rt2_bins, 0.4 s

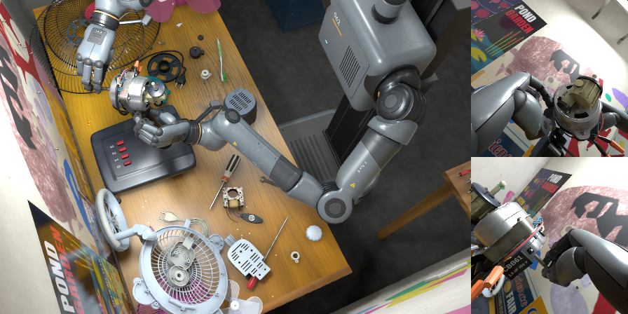R 766 -62 400, 36 37 -86, 46 73 50, 2, tips 17 37 123, 24 56 125, 6 55 124, -14 43 56. L 696 22 370, 66 -72 23, -58 -68 -45, 0, tips 16 -36 107, 24 -53 109, 6 -44 72, -13 -40 64. Base. Camera 676 587 1384, -16 -35 -93, -94 33 4

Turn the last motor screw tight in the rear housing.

0 128 128 128 128 128 128 255 128 128 128 128 128 128 128 128 128 128 128 128 128 128 129 178 99 116 255 128 128 128 128 128 128 128 128 124 128 128 124 128 128 128
